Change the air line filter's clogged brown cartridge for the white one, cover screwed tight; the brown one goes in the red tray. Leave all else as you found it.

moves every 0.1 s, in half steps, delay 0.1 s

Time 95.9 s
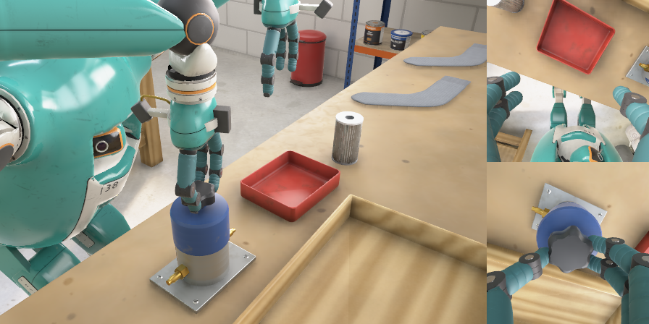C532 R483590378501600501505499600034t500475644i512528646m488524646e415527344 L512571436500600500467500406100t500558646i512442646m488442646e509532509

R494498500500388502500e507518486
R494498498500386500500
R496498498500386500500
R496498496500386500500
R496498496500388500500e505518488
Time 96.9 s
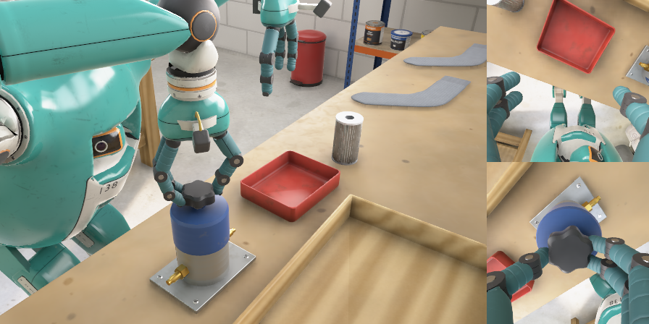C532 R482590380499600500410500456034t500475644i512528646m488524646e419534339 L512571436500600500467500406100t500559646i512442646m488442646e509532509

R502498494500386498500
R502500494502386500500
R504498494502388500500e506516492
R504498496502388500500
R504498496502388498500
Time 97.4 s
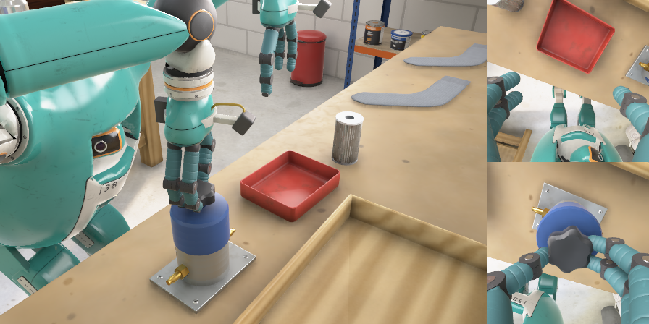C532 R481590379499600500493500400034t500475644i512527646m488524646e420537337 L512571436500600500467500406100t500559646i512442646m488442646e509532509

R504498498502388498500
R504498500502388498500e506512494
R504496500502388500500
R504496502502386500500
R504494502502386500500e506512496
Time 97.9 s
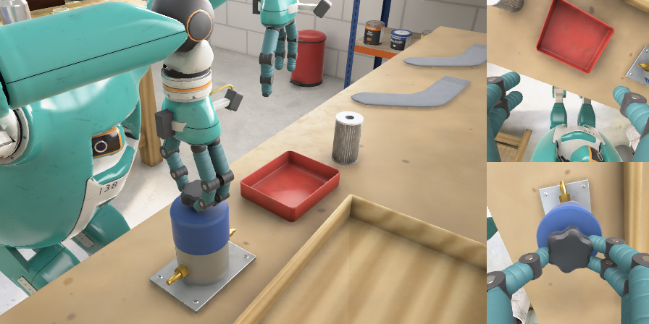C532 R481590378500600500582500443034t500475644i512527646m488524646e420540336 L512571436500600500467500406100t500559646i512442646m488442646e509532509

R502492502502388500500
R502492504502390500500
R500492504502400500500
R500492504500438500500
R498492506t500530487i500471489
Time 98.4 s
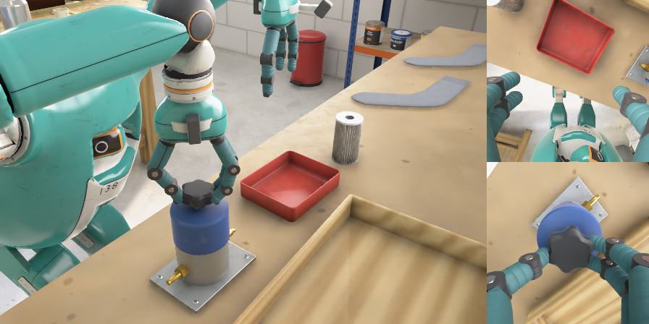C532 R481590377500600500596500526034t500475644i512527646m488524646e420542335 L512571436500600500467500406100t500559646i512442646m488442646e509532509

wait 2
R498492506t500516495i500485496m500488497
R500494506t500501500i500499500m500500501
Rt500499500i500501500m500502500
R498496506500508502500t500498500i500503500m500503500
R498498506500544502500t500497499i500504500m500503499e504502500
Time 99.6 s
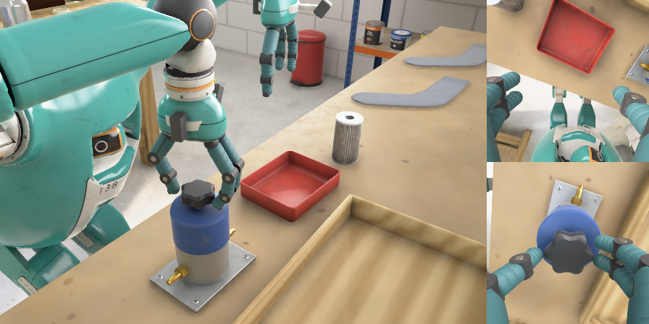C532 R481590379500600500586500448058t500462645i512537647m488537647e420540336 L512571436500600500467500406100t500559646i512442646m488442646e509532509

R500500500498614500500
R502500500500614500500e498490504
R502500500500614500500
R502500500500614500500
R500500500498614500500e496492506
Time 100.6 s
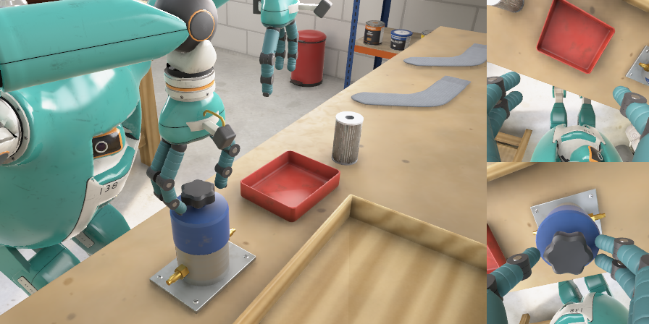C532 R482590379500600500410500455059t500461645i512537647m488537647e418534339 L512571436500600500467500406100t500559646i512442646m488442646e509532509

R500500498498614500500
R498500498498614500500e496490506
R500500500500614500500 L500500500
R500502500500612500500
R500500500500614502500
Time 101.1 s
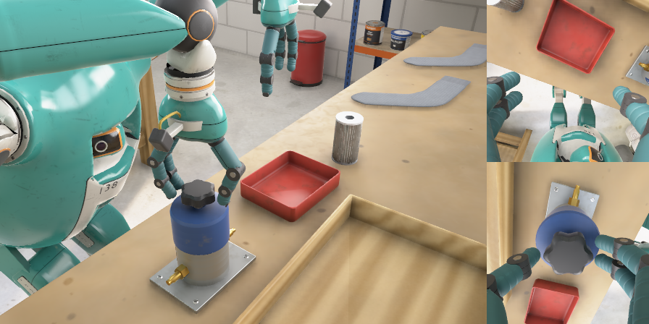C532 R482590378500600500418500557059t500461645i512537647m488537647e417530341 L512571436500600500467500406100t500559646i512442646m488442646e509532509

R498498500500614502500e496488510
R498498498498612500500
R498500498498612500500
R500500500500608500500e495484512
R500500502500596500500t500504501i500496500m500496500
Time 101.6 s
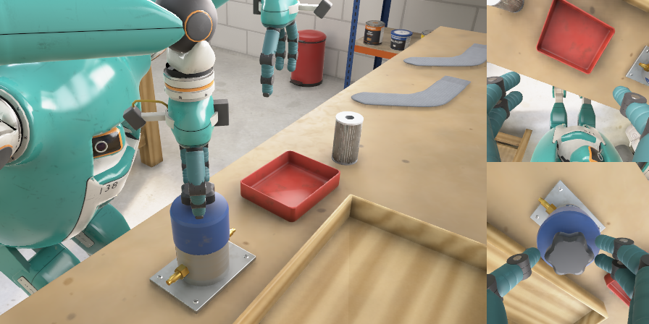C532 R482590378500600500509500600059t500461645i512537647m488537647e415526345 L512571436500600500467500406100t500559646i512442646m488442646e509532509

R500500500500560500500t500512501i500488500m500488500
R500500500i500488500m500488500
Rt500511500i500489500m500488500
Rt500507498i500497499m500497499
Rt500519493i500488496m500489496
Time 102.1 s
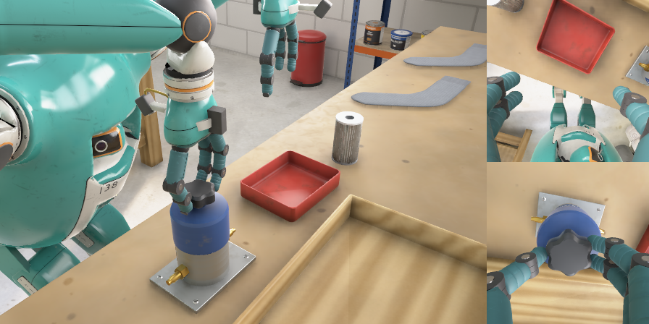C532 R481590378500600500543500590041t500470646i512527647m488527647e414525346 L512571436500600500467500406100t500559646i512442646m488442646e509532509

R500502500500494500500t500531486i500479492m500480492
R500500500500458500500t500533485i500477491m500477492
R502498500500418500500t500534485i500474491m500475492e507516486
R502498500500396500500
R502498500502386500500
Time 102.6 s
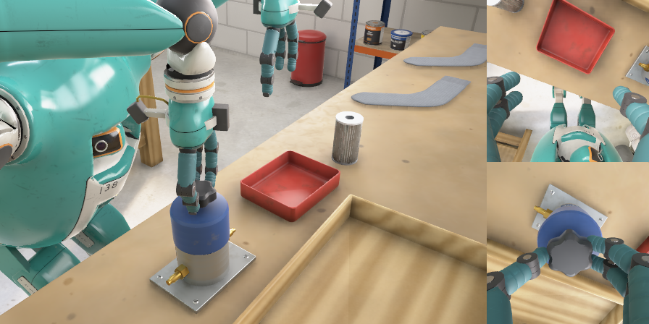C532 R482590378500600500494500600038t500472645i512527646m488527646e415527343 L512571436500600500467500406100t500559646i512442646m488442646e509531509

R502498500500384500500
R502498502500384500500e507518488
R500498502502382500500
R500498502502384500500
R500498502500382498500
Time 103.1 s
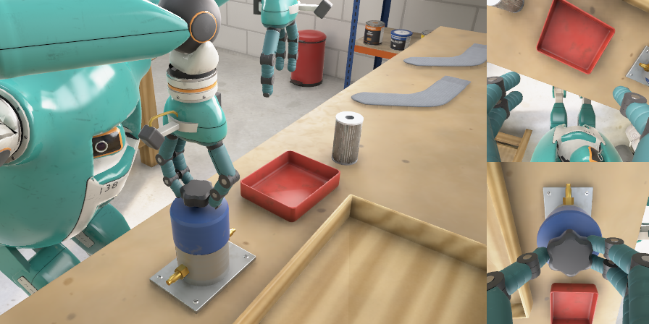C532 R482590378499600500409499541038t500472645i512527646m488527646e417531341 L512571436500600500467500406100t500559646i512442646m488442646e509532509

R500498502500382498500e506516490
R498498502502384500500
R498498502502384500500
R498498502500384500500
R498498500500384500500e506514492
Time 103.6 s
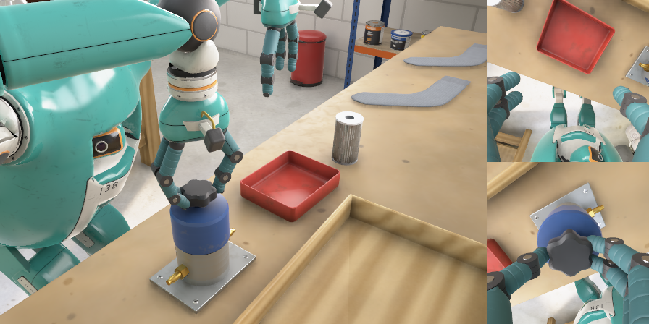C532 R482590379500600500422500438038t500472645i512527646m488527646e419534339 L512571436500600500467500406100t500559646i512442646m488442646e509532509

R498498500502382500500
R498498500502382500500
R496498500502384498500
R496498498502384498500e502516490
R498498498502382500500
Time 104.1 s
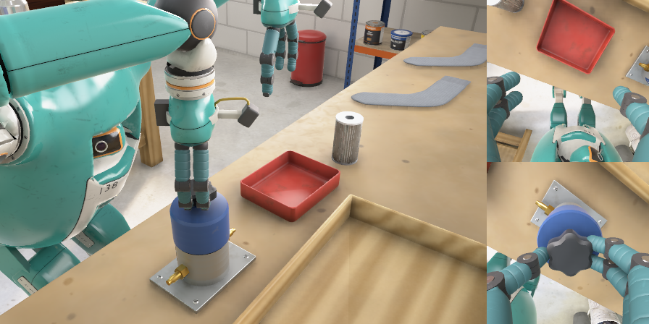C532 R482590379500600500518500402038t500472645i512527646m488527646e420538337 L512571436500600500467500406100t500559646i512442646m488442646e509532509

R498496498502382502500
R498496498502384500500
R498494498502384500500e504514492
R500494496502382500500
R500492496502384500500
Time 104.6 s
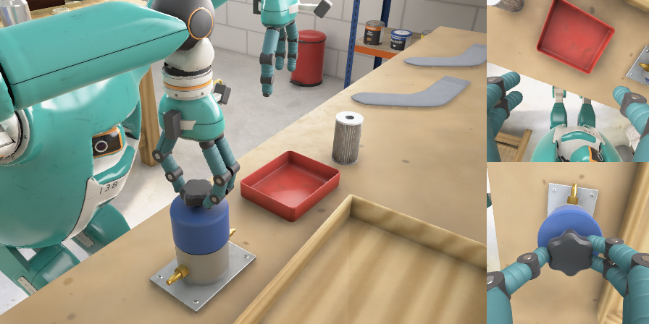C532 R481590379500600500596500472038t500472645i512527646m488526646e421541335 L512571436500600500467500406100t500559646i512442646m488442646e509532509

R500492498502390500500
R500492498500404502500e506508498
R500492498500440502500
hold
R500492500500496500500
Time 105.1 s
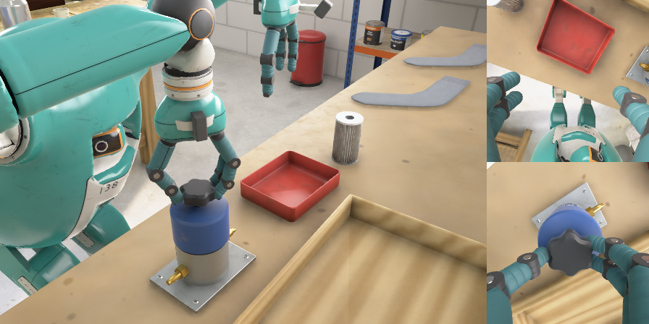C532 R481590378500600500592500539038t500472645i512527646m488527646e421543334 L512571436500600500467500406100t500559646i512442646m488442646e509532509

hold
hold
R502492500t500526491i500479494m500480494
R502494500500502502500t500509498i500493499m500493499
Rt500499500i500501500m500501500
R502496500500510500500t500498500i500502500m500502500
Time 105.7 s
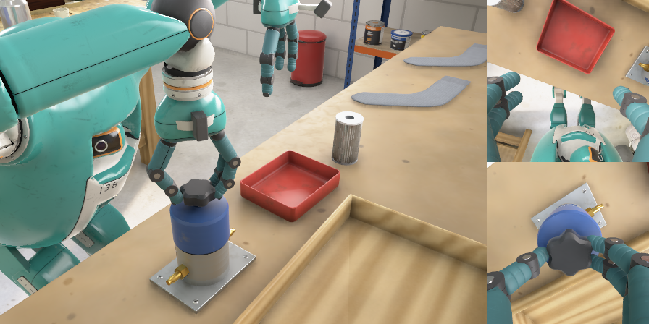C532 R481589378500600501592500538040t500470646i512527647m488527647e421543334 L512571436500600500467500406100t500559646i512442646m488442646e509532509

R502498502498544500500t500498500i500503500m500503500
R500502502498580502500t500497500i500504500m500504500
R500504502500604502500t500493500i500509500m500508500e498494504
R500504500500616500500t500494500i500509500
R500502500498620500500i500506500
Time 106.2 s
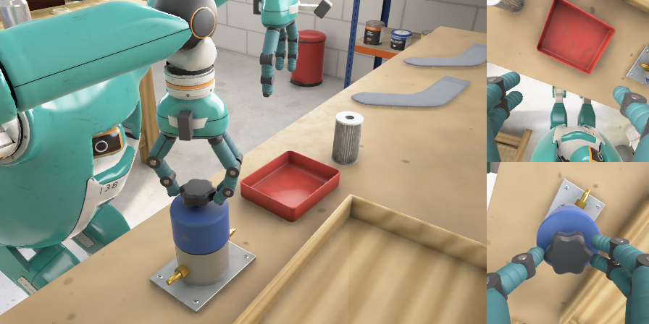C532 R482590378500600500594500466055t500463646i512536647m488534647e421541336 L512571436500600500467500406100t500559646i512442646m488442646e509532509

R500500502498620500500i500502500e498492504
R500500502500620500500i500499500
R500502500500620500500i500499500m500501500
R500500500500620500500e496490504
R500500500498620500500
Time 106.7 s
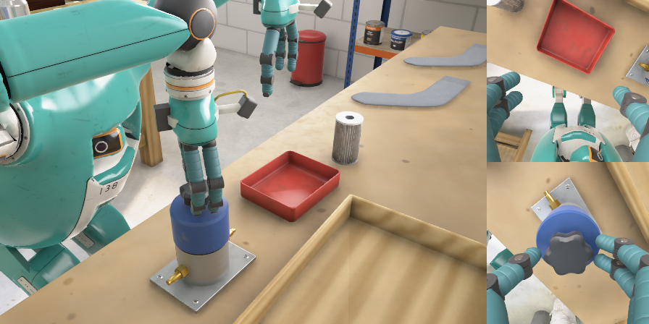C532 R482590379500600500510500401058t500462646i512537647m488536646e420538337 L512571436500600500467500406100t500559646i512442646m488442646e509532509

R500500500498620502500
R500500500500620500500e496490506
R502500500500620500500
R502500498498620500500
R500500498498620500500e496488506
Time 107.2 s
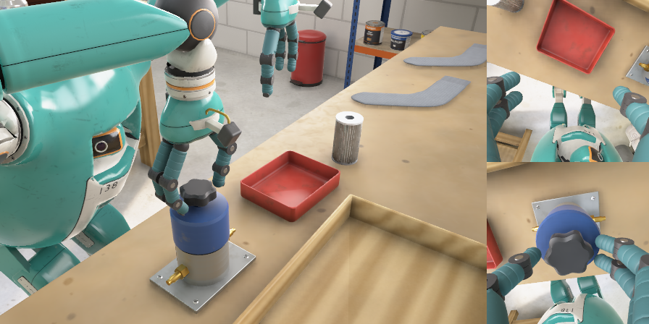C532 R482590378500600500415500448058t500462646i512537647m488537646e418534339 L512571436500600500467500406100t500559646i512442646m488442646e509532509

R500500500500620500500
R500500500500620500500
R500500500498620500500e496488508
R500500500498620502500
R500500498500620502500
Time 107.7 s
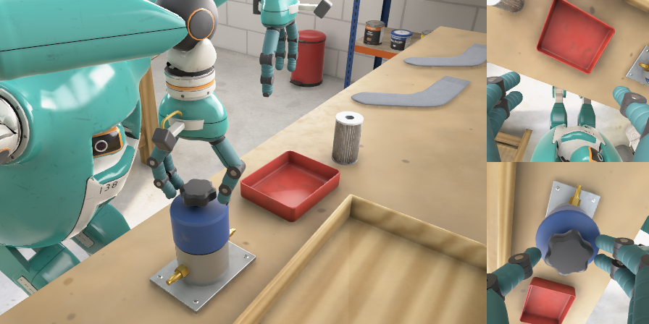C532 R482590378500600500416500554058t500462646i512537647m488537646e417531341 L512571436500600500467500406100t500559646i512442646m488442646e509532509

R500500498500620500500e492486510
R498500500498618500500
R498500500498612500500
R498498500500600500500t500504500i500496500m500496500e494488510
R500500500500562500500t500512500i500488500m500488500
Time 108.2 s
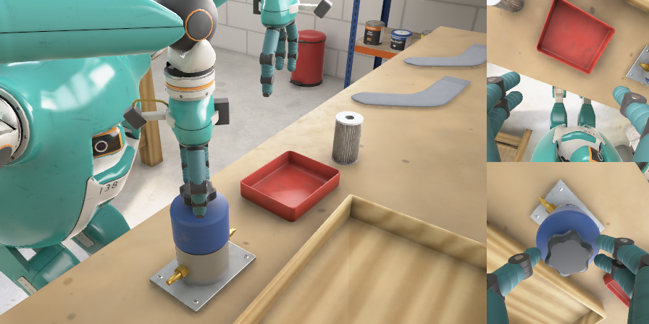C532 R482590378500600500504500600057t500463646i512537647m488536646e415527344 L512571436500600500467500406100t500559646i512442646m488442646e509532509

Rt500512500i500488500m500488500
Rt500508500i500492500m500492500
Rt500507498i500496499m500497499
Rt500520493i500488496m500488496
R500500500500492500500t500532486i500478492m500478492
R500500500500458500500t500533485i500477491m500477492
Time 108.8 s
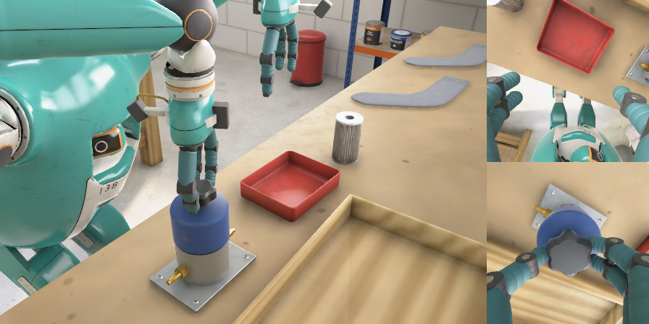C532 R482590378500600500513500599039t500471645i512527647m488527646e415527344 L512571436500600500467500406100t500559646i512442646m488442646e509532509

R500498500500420500500t500535485i500474491m500474491
R502498500502398500500t500534485e507518486
R502498502502390500500
R500498502500390500500
R500498502500390498500
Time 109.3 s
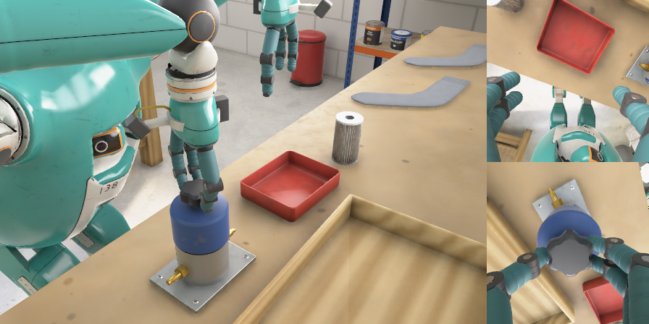C532 R482590378500600500438499578038t500472645i512527646m488527646e417530342 L512571436500600500467500406100t500559646i512442646m488442646e509532509

R500498502502390500500e505516488
R500498502502392500500
R500498502500390500500
R498498502500390498500e506514492
R498498502502390500500
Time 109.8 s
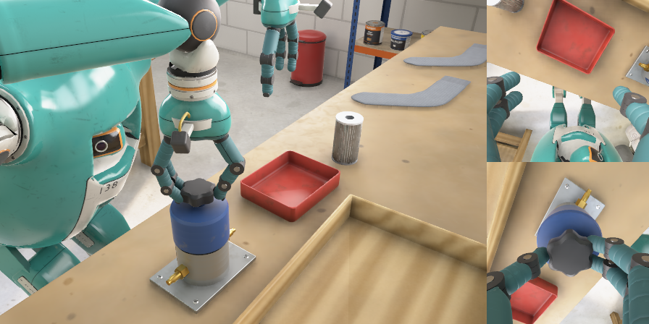C532 R482590379500600500401500488038t500472645i512527646m488527646e418534339 L512571436500600500467500406100t500559646i512442646m488442646e509532509

R498498500502392500500
R498498500500390500500
R498498500500390498500e504514492
R498498500502392500500
R498498500502392500500
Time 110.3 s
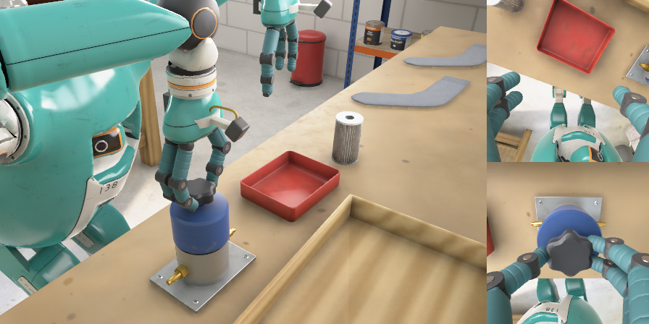C532 R482590379500600500458500409038t500472645i512527646m488526646e420537338 L512571436500600500467500406100t500559646i512442646m488442646e509532509

R498498500502390500500
R498498498502390500500e504514492
R498498498502390500500
R498496498502390500500
R498496498502390500500
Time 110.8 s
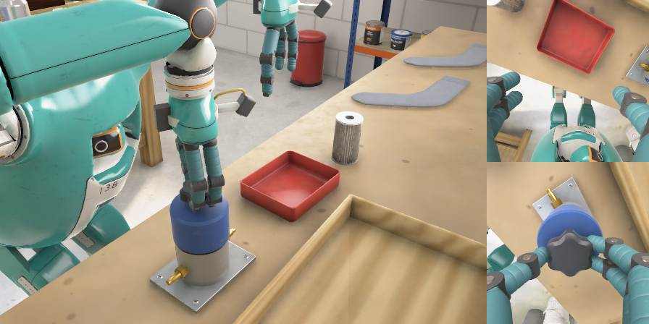C532 R481590379500600500556500417038t500472645i512527646m488526646e420539336 L512571436500600500467500406100t500559646i512442646m488442646e509532509

R500494498502392500500e504512494
R500494498502392500500
R500492498502392500500
R500492498500394500500e506508498
R500490498500404500500e506510498
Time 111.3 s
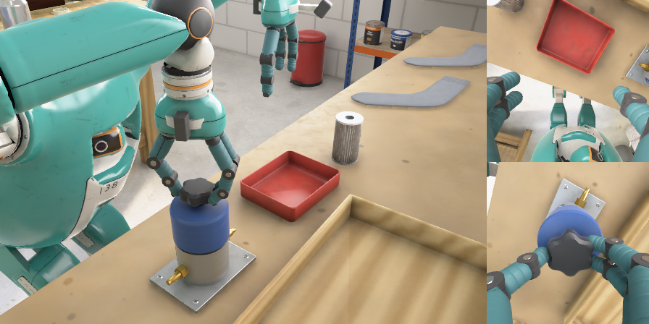C532 R481590378500600500600500503038t500472645i512527646m488526646e421542335 L512571436500600500467500406100t500559646i512442646m488442646e509532509

R500490498500440502500
R500490500500478502500
hold
hold
R502492500t500526491i500480494m500480494
R502494502500502500500t500509498i500493499m500493499
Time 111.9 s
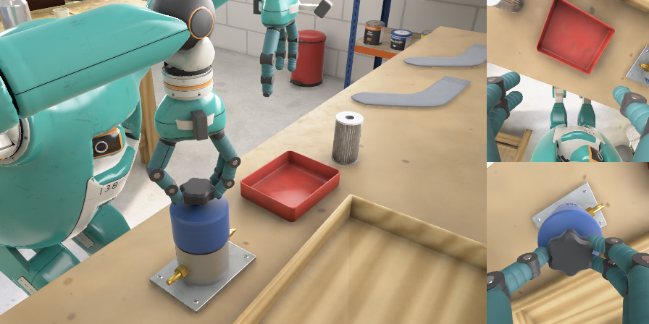C532 R481589378500600500592500539038t500472645i512527646m488527646e421543335 L512571436500600500467500406100t500559646i512442646m488442646e509532509

Rt500499500i500501500m500501500
R502494502500508500500t500498500i500502500m500502500
R502498502500542502500t500498500i500503500m500503500
R500502502500582502500t500498500i500504500m500504500
R500504502498606502500t500493499i500508500m500508500e498494502
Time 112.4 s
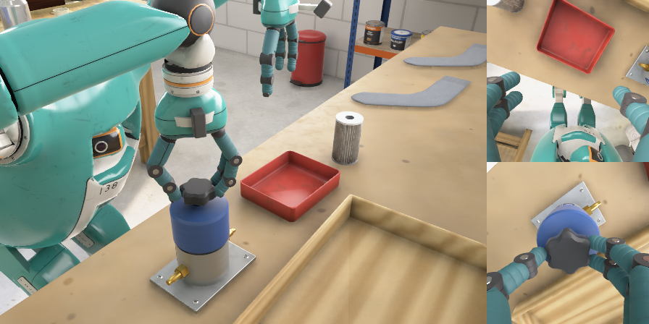C532 R482589378500600501599500517044t500468646i512529647m488529646e421541335 L512571436500600500467500406100t500559646i512442646m488442646e509532509

R498504500498614500500t500494500
R500504500498620500500
R500502500500620500500e496492504
R500500500500620500500
R500500500500620500500m500501500
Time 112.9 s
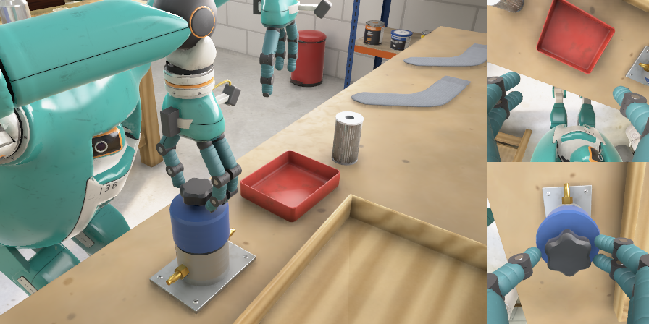C532 R482589379500600500562500421057t500462646i512536647m488536646e420539336 L512571436500600500467500406100t500559646i512442646m488442646e509532509

R500500500498620500500e500490506
R502500500498620500500
R502500500500620500500
R500500500500620500500
R500500500500620500500e498490506
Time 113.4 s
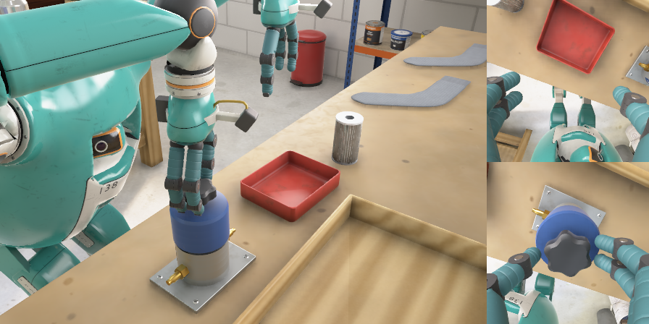C532 R482589379500600500456500410058t500462646i512537647m488537646e419536338 L512571436500600500467500406100t500559646i512442646m488442646e509532509

R500500500498620500500
R500500500498620502500
R500500500500620500500e496490506
R502500498500620500500
R500500498500620500500
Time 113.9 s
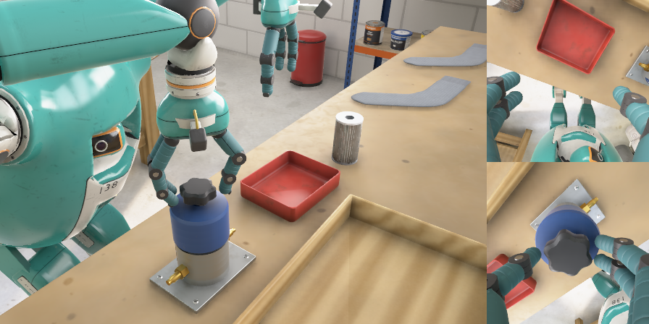C532 R482589379500600500400500502058t500462646i512537647m488537646e418533340 L512571436500600500467500406100t500559646i512442646m488442646e509532509

R500498500498618500500e494488510
R500500500498618500500
R500500500500620502500
R498498500500620502500e494484510
R498500500498614500500
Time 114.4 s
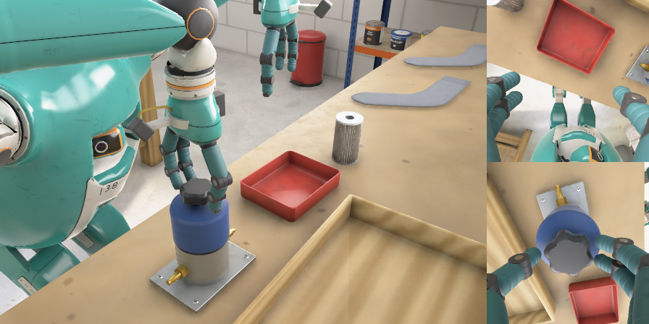C532 R482589378500600501457499590058t500462646i512537647m488537646e416529343 L512571436500600500467500406100t500559646i512442646m488442646e509532509

R498502500498598500500t500504500i500496500m500496500
R500500500500558500500t500512500i500488500m500488500
R500498500500522500500t500512500i500488500
Rt500508500i500493500m500493500
R500500500500498500500t500507498i500497499m500498499
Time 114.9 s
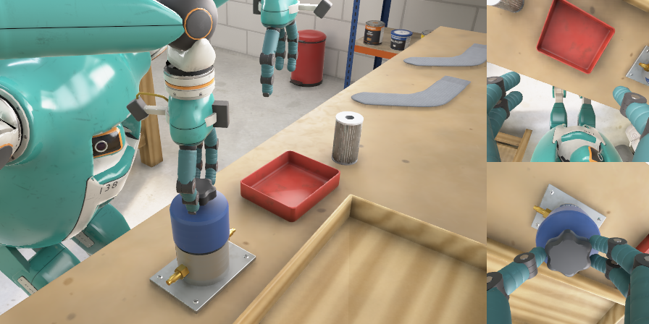C532 R482589378500600500515500599041t500469646i512528647m488528647e415526345 L512571436500600500467500406100t500559646i512442646m488442646e509532509

Rt500520493i500488496m500488496
R500500500500492500500t500531486i500478492m500479492
R500500500500458500500t500532486i500477492m500478493
R502498500502420500500t500534485i500474491m500474492e507516488
R502498502502400500500
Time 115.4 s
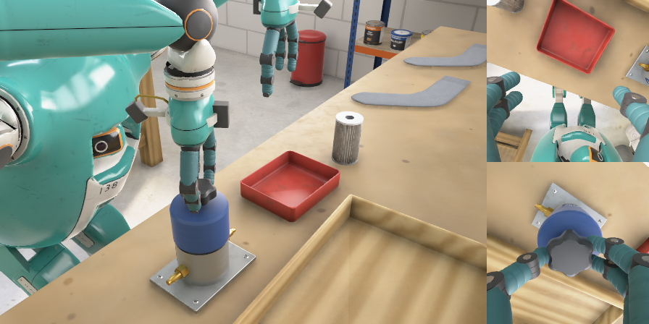C532 R482590378500600500493500600038t500472645i512527646m488527646e416528343 L512571436500600500467500406100t500559646i512442646m488442646e509532509

R502498502500392500500
R500498502500390500500m500474491e508516490
R500498502500390498500
R500498502502392498500
R500498502502390500500
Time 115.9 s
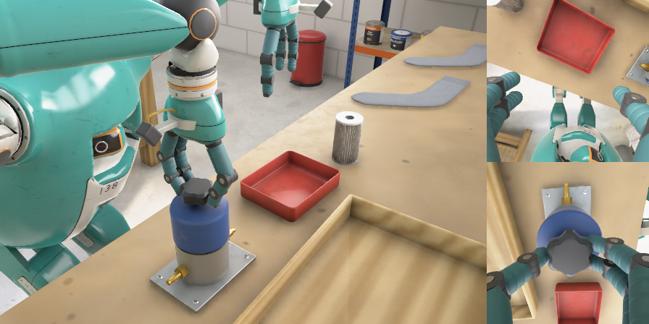C532 R482589378500600500412500548038t500472645i512527646m488527646e417532341 L512571436500600500467500406100t500559646i512442646m488442646e509532509

R500498502500390500500e508514492
R498498502500390500500
R498498502500390500500
R498498502502390498500
R498498500502390498500e504514490
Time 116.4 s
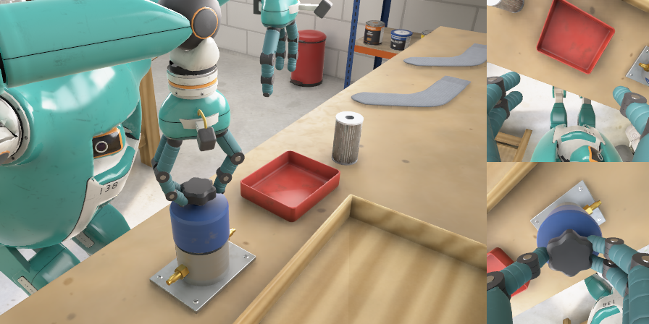C532 R482589379500600500413499450038t500472645i512527646m488527646e419534339 L512571436500600500467500406100t500559646i512442646m488442646e509532509

R498498500502390500500
R498498500500390500500
R498498500500390500500e504514492
R498498498502392500500
R498498498502390500500
